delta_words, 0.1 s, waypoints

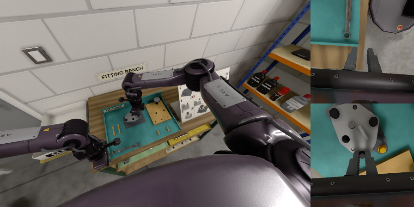R -110 604 367, 0 100 0, 7 0 100, 11. L -239 592 100, 0 100 0, 37 0 -93, 20. Base. Camera 1489, 0 79 61, 100 0 0

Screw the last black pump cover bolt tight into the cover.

R up 1 cw 25 open 10 L right 1 tipaway 0 B499501500
